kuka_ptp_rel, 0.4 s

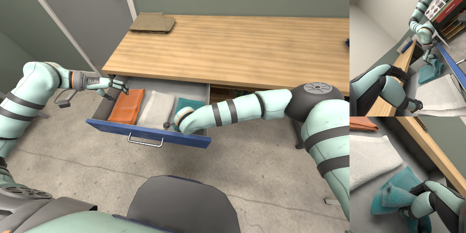R joints 94 25 -95 106 72 -97 142, 459 38 712, -8 0 -100, 100 0 -8, 7, tips 11 30 104, 18 49 104, 4 51 104. L joints 10 70 14 113 134 -74 -27, 455 312 872, 15 -30 -94, -42 84 -34, 53, tips 13 -6 105, 18 -72 105, 4 -72 105. Torso joints 141. Base. Head 12 46. Camera 206 18 1230, 47 14 -87, 19 -98 -5

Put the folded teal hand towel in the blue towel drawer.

R: PTP_REL {A1 -0.71, A2 -0.03, A3 0.00, A4 -0.23, A5 0.14, A6 0.87, A7 -0.59}
R: GRIP(0.0)
R: SET_thumb({thumb_x 0.1, thumb_y 0.8, thumb_z -1.0})
L: GRIP(53.4)
